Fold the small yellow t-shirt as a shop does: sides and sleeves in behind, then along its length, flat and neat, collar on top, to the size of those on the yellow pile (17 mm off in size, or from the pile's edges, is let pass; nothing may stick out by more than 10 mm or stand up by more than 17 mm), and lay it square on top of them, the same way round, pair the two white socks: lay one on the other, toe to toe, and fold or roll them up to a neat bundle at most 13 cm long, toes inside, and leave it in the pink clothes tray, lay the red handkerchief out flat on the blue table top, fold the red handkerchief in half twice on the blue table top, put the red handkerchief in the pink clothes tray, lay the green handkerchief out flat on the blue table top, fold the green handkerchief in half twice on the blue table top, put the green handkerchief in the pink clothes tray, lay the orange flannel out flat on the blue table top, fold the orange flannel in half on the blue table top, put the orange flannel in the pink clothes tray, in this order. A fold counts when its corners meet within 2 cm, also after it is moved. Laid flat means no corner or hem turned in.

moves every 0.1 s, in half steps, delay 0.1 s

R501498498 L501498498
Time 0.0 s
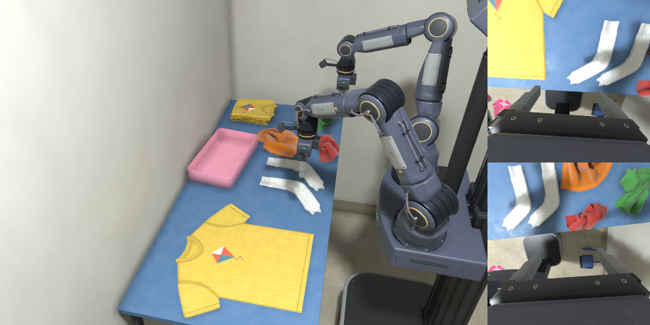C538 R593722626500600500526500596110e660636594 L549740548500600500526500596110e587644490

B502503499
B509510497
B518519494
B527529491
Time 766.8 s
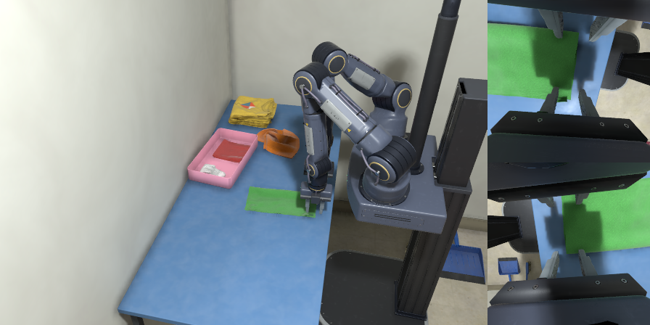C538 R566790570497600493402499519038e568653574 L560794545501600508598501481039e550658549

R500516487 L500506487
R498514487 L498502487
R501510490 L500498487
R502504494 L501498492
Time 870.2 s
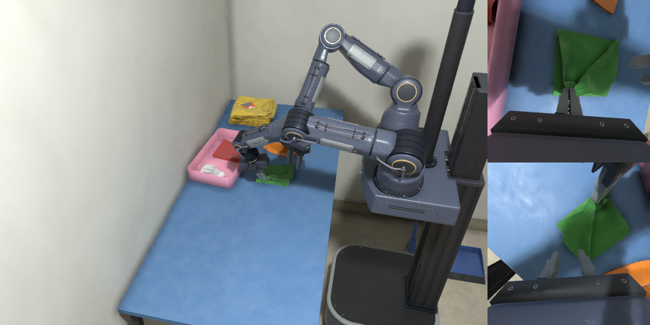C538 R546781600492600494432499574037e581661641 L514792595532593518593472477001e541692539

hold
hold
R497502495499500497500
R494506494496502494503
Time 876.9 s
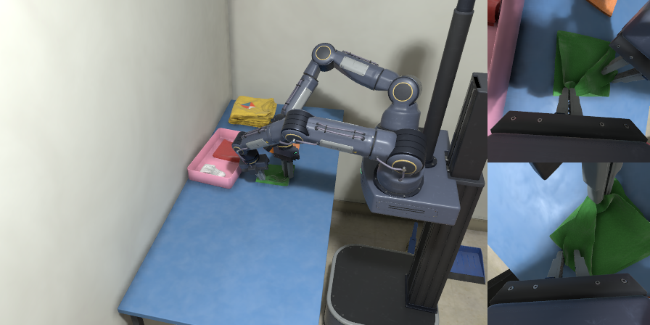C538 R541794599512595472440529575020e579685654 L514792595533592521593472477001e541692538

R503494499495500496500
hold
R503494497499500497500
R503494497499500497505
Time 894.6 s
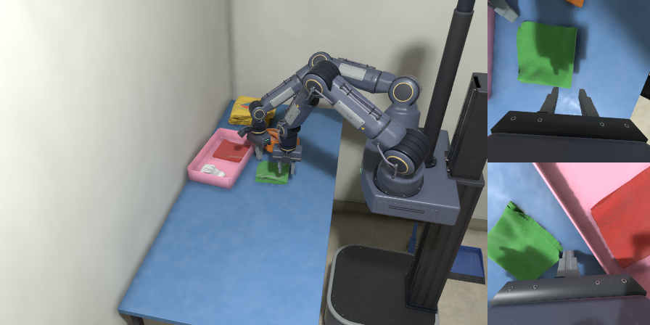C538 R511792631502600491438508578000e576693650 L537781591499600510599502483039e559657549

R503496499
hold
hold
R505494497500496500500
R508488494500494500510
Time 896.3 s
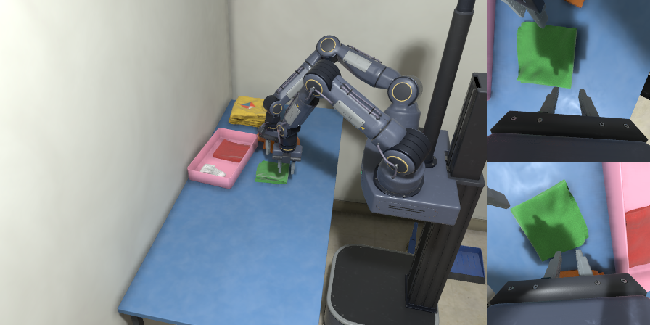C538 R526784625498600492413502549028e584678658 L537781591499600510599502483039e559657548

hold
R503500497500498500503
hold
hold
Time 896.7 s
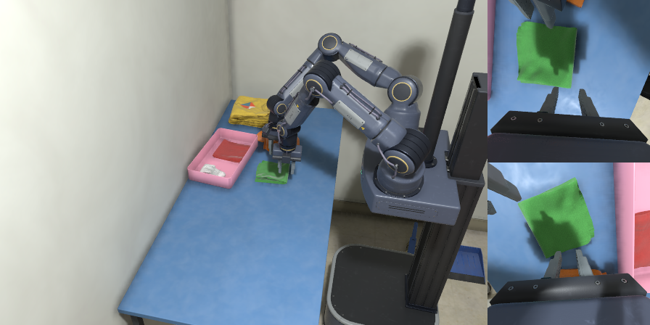C538 R528784625498600491411502546028e585677659 L537781591499600510599502483039e559657549

R503498499
hold
hold
hold
R501498498500506500500
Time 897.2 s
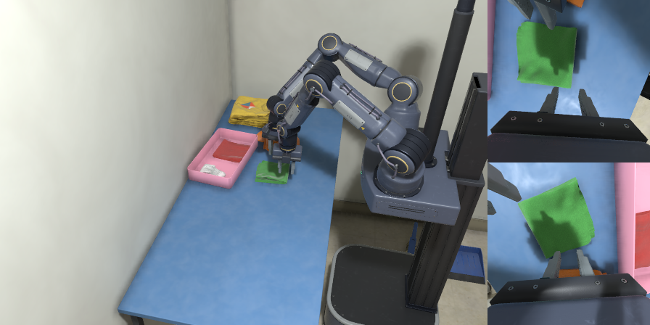C538 R528784625498600491411502546031e585677659 L537781591499600510599502483039e559657549

R498498499502514501500
R498498499503522499500
R498498499503528499500
R498500499503532499500
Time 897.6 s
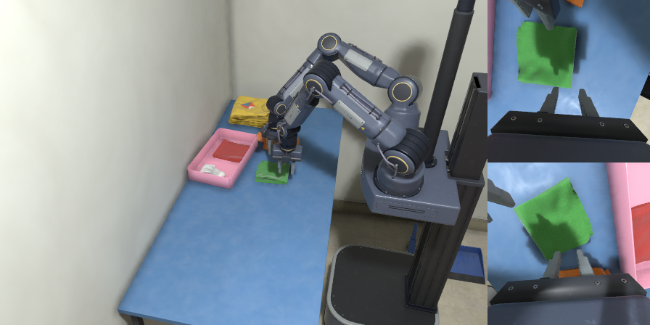C538 R528784625497600493419502558031e584676657 L537781591499600510599502483039e559657549

R498500499503534499500
R498500499501536498500
R498500499501536498500
R498502499503536499500
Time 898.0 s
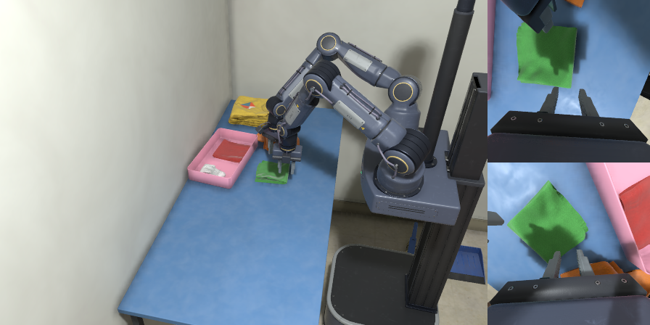C538 R527784625497600494436502577031e583675654 L537781591499600510599502483039e559657549

R498502499503536499500
R498502499503536499500
R497502501503536499503e493502489
R496502501503536499500
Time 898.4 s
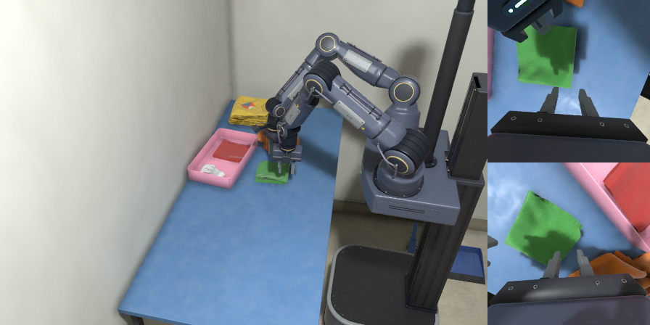C538 R526785626497600497459501591031e581673651 L537781591499600510599502483039e559657548

R496502499503536499500
R498504499503536499500
R498506499501536498500
R497506501501534498500
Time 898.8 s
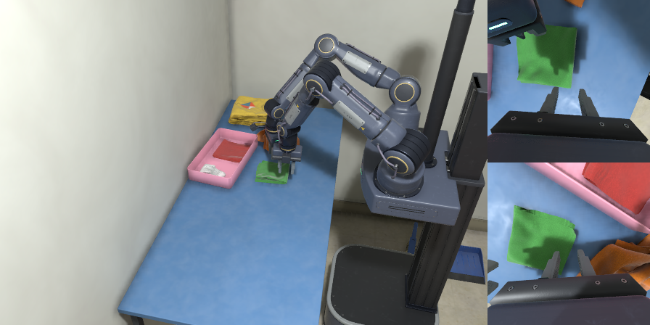C538 R525786626498600499485500599034e579673648 L537781591499600510599502483039e559657548

R497506501501536498500
R498508499501536498500
R498510499499534497500
R498512499498532499500
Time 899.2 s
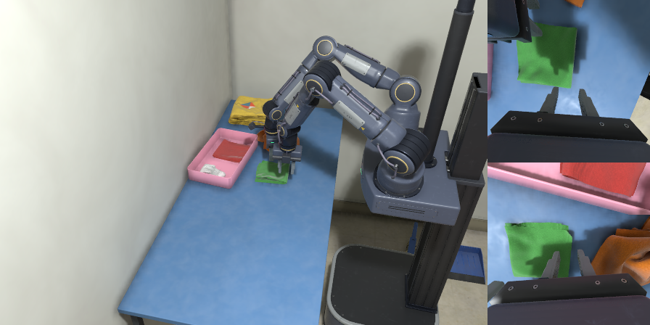C538 R524788626499600500511501599034e577674646 L537781591499600510599502483039e559657548

R500514500500528500500
R501518498500518500500
R501520498498506499500
R503518499
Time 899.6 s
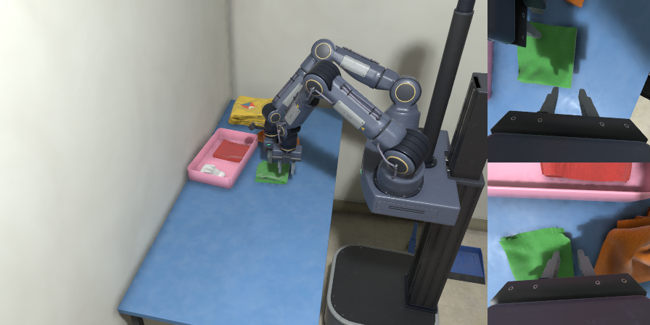C538 R524792626500600499525501597034e576677645 L537781591499600510599502483039e559657548

R503512499
R503506499
hold
hold
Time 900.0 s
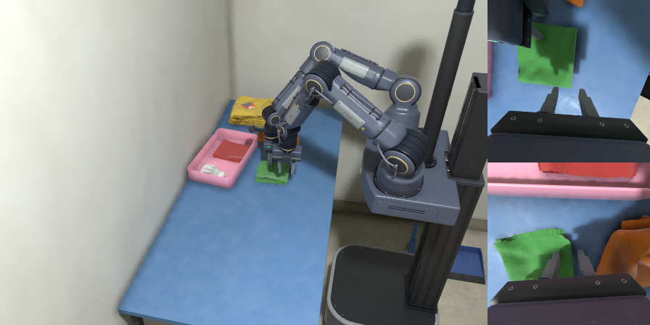C538 R524794626500600498525502597034e575678645 L537781591499600510599502483039e559657548

hold
hold
R501500498
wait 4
R502500501
hold
hold
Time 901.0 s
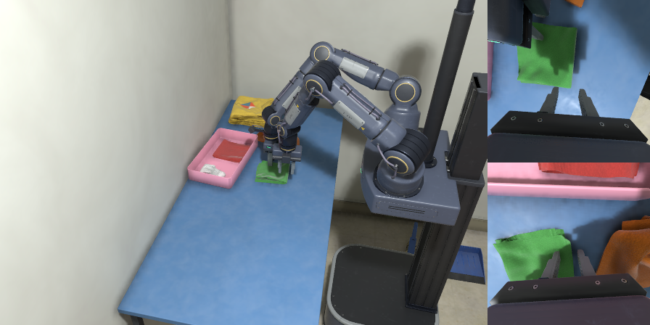C538 R524795626500600498525502597034e575679645 L537781591499600510599502483039e559657548

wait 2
R503500499
hold
R501500498
R501500498
hold
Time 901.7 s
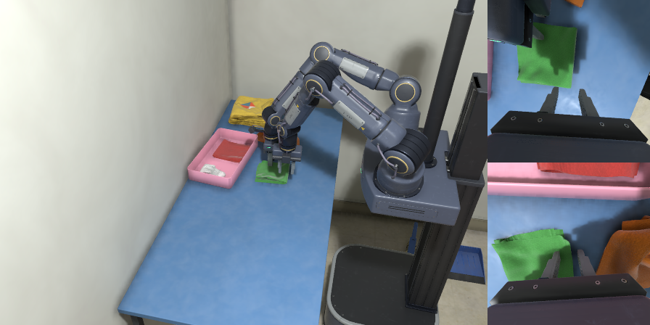C538 R524795626500600498525502597034e575679645 L537781591499600510599502483039e559657548

R503500499
R503502499
hold
hold
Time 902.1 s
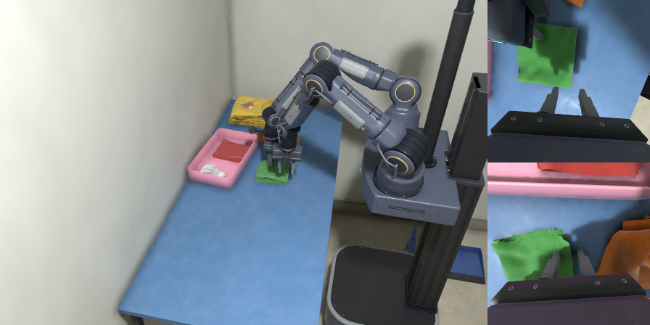C538 R524795626500600498525502597034e575679645 L537781591499600510599502483039e559657548

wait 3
R501500496499500502495
R501500496497500501500
R501500496497500501492
R501500496
R501500496502500501500
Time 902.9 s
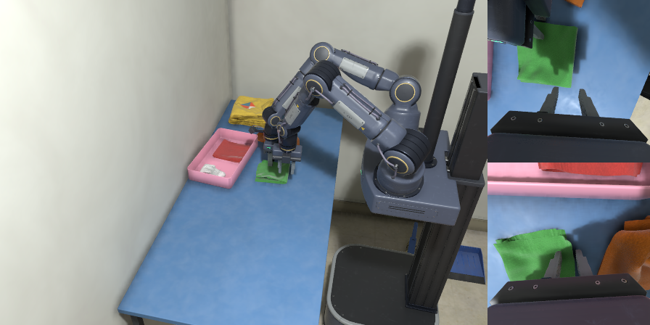C538 R524796626499600497525503597026e575679645 L537781591499600510599502483039e559657548

R499500496503500499500
R500500494503500499496
R502500494503500499500
R501498496504500499497
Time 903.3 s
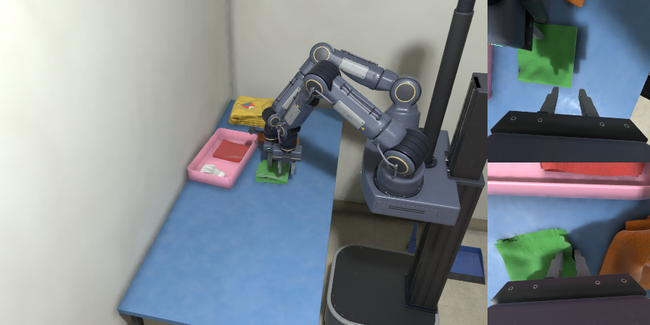C538 R524796625499600498525502597022e575679644 L537781591499600510599502483039e559657548

R501498496506500500500
R501500496507500498500
R501500498507500498500
R501498498509500499497
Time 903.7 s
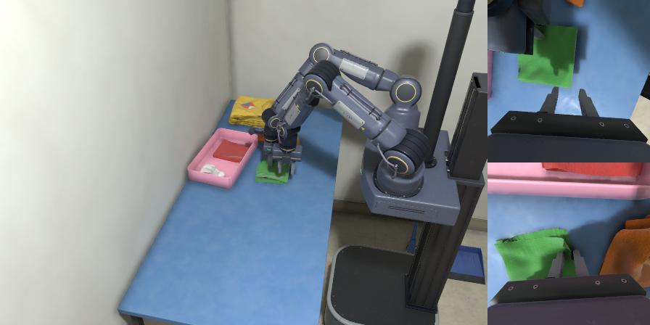C538 R524795625501600502525498597019e574679641 L537781591499600510599502483039e559657548

R501498498509500499500
R501500498509500497500
R501500498509500499500
R501500496509500499500
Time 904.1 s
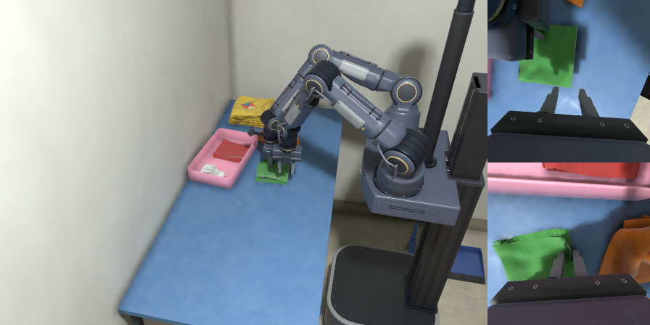C538 R524795624502600509525491597016e572678636 L537781591499600510599502483039e559657548

R501500496507500498500
R501500498507500498500
R501500498505500497500
R503500499504500499500
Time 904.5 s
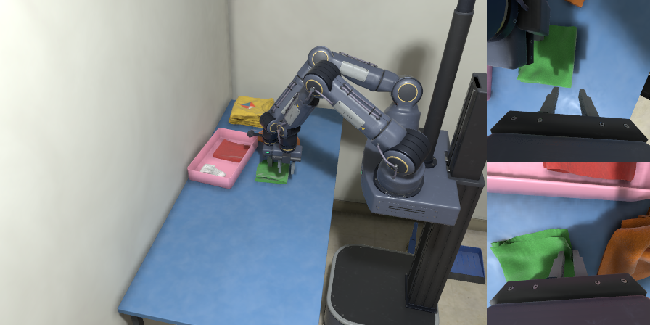C538 R523795624503599514524486596016e571678633 L537781591499600510599502483039e559657548

R503502499
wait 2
R503500499
R503500499500500500497
R503498499
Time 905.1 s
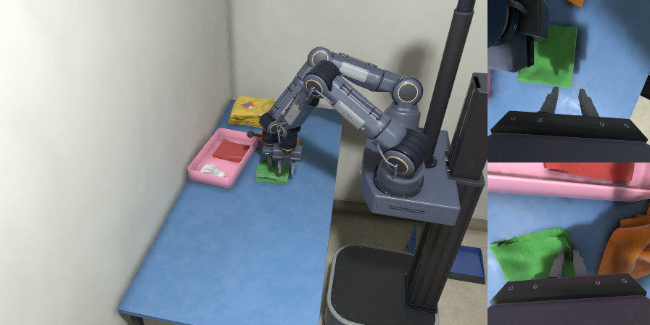C538 R524795624503599515524485596016e571678632 L537781591499600510599502483039e559657548

hold
R501496498500500500508
R501496498498500499490
R501494496497500501495
R501494498496500501494
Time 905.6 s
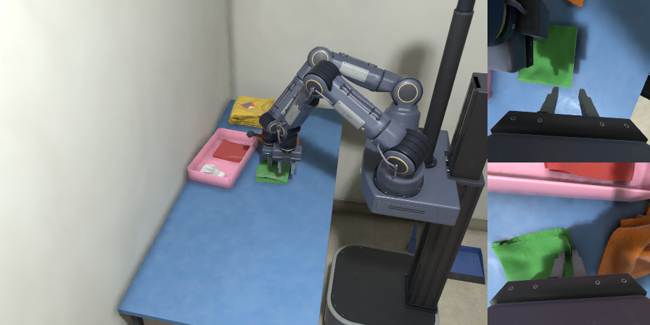C538 R523794624503599514524486596013e571677633 L537781591499600510599502483039e559657548

R501496498496500501488
R501498498496500501500
R503500497497500501500
hold
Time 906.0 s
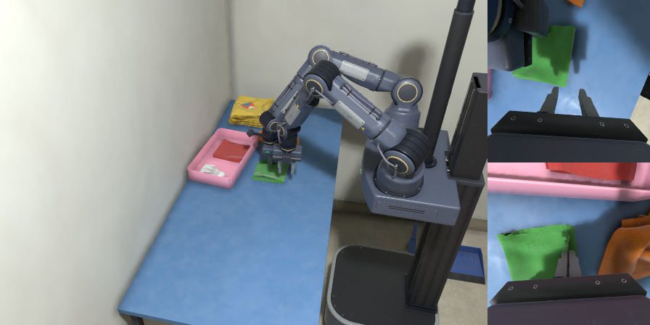C538 R524794623503599511525489596002e572677634 L537781591499600510599502483039e559657548

R500498500
hold
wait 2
R503496499
R503492499
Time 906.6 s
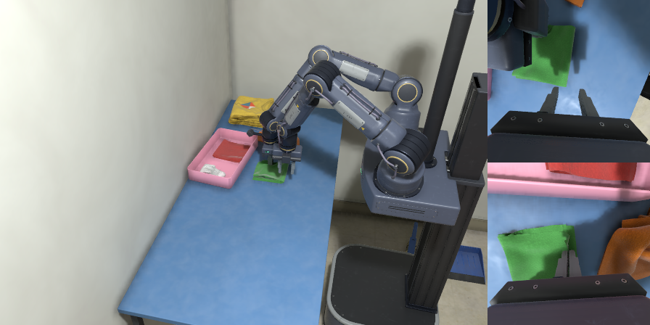C538 R523794623503599511525489596002e572677634 L537781591499600510599502483039e559657548

R501488496
R501486496
R501484496
R501484496
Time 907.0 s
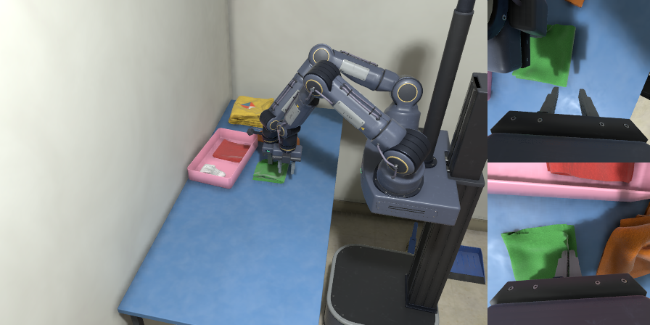C538 R523792623503599511525489596002e572675634 L537781591499600510599502483039e559657548

R499484496
R499484496
R501486496
R503490497
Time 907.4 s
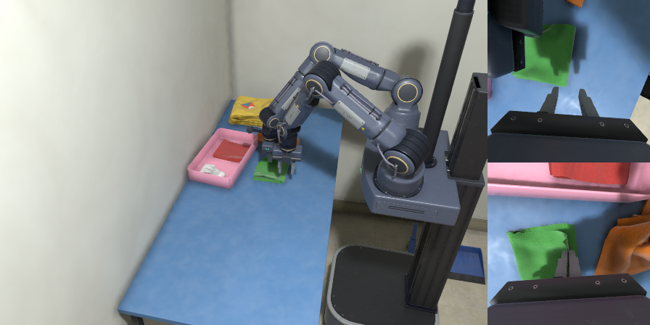C538 R523789622503599511525489596002e573673634 L537781591499600510599502483039e559657548

hold
hold
hold
L493498496
L483496494503500499500
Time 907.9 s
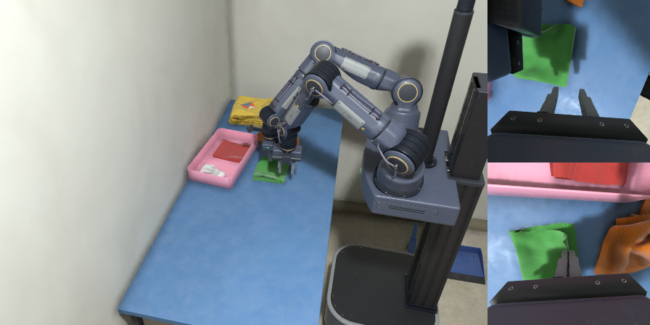C538 R523788622503599511525489596002e573673634 L537781591499600510599502483039e559657548

L471496492e482510483
L461496491503500499500e479514480
R500498500 L456496492503502497500e477518475
L451496494503502497500e474524472
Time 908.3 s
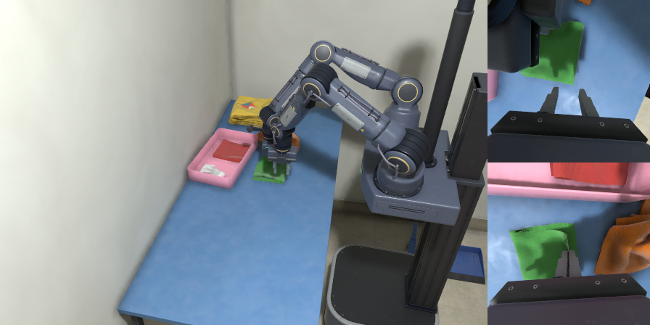C538 R523788622503599511525489596002e573673634 L529780590501599512598501483039e554659544

L452498499505500497500e474526477
R503498499 L451500502504500499505e475528479
L452500505504500499500e477532486
L451502507506500500509
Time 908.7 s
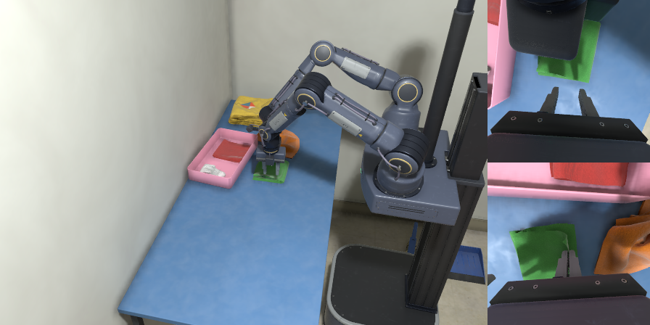C538 R523788622503599511525489596002e573673634 L519780590502599514598500482039e549665539

L453506509506500500500
L459506509504500499511
L468504508504500499500
L477504505
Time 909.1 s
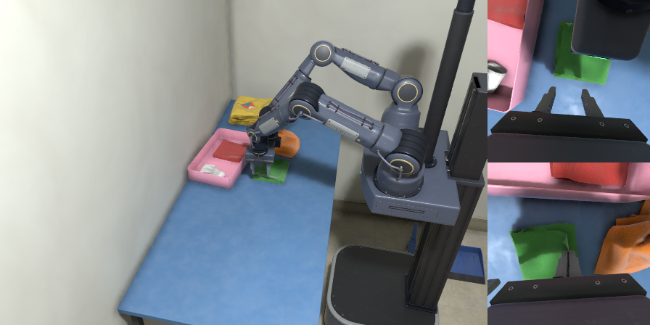C538 R523788622503599511525489596002e573673634 L509782592503598518598500482050e546671538

L489502502502500501500
hold
hold
hold
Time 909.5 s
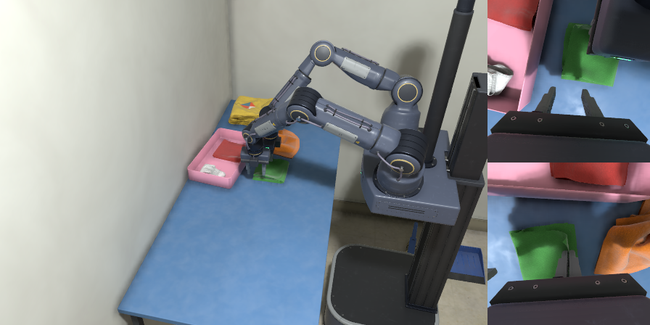C538 R523788622503599511525489596002e573673634 L507782593503598519598500482050e545673538

R501500498495500503500
R501504496489500502500
R499508496482500504500
R497510495477500507500
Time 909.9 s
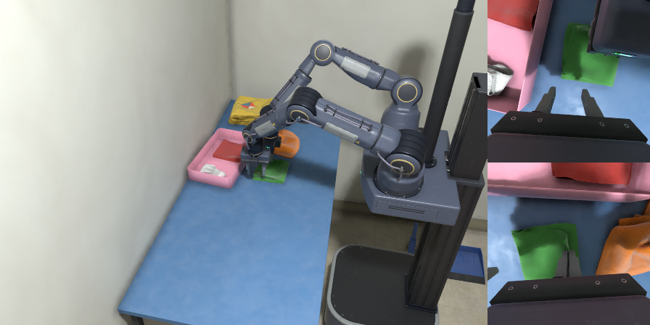C538 R523789622501600504525496597002e574674638 L507782593503598519598500482050e545673538

R498510493474500508500
R500512494475500506500
R501514496477500505500
R500512500482500504500
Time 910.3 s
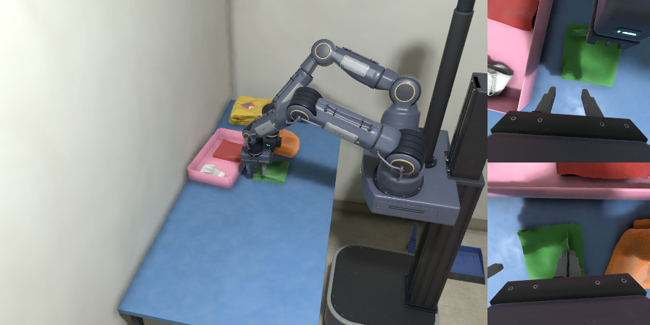C538 R522792621496599486524514596002e577679649 L507782593503598519598500482050e545673538

R502510501486500504500
R502506501491500503500
R502502501495500503500
hold
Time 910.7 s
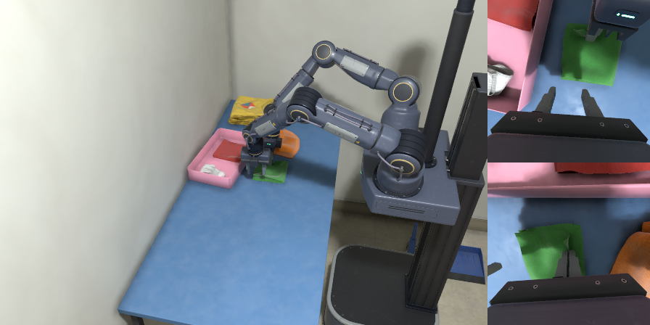C538 R522793621494598479524522595002e579682653 L507782593503598519598500482050e545673538

hold
R502498501500500500510
R503498503500500500518
R504494508
R505492510500500500526
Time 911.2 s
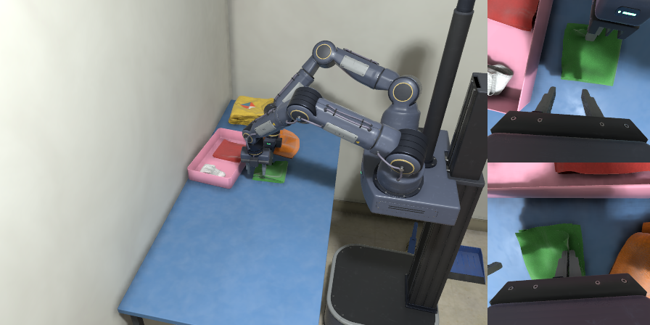C538 R522793622494598479524522595002e580682654 L507782593503598519598500482050e545673538

R505490510
R506488508500500500515
R504486506503500499500
R503484503503500499504
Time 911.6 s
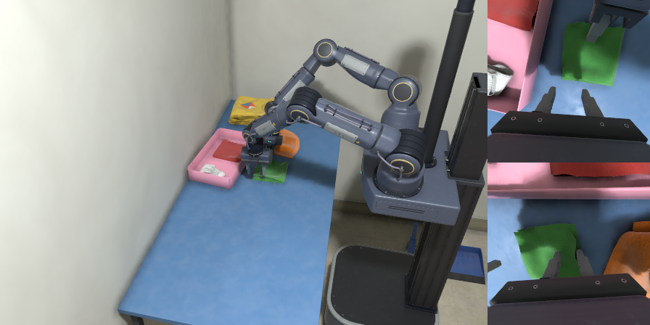C538 R523791624494598479524522595031e581680655 L507782593503598519598500482050e545673538

R501482503503498499500
R501480503504496499500
R504482501506488500500
R506482502506480500500
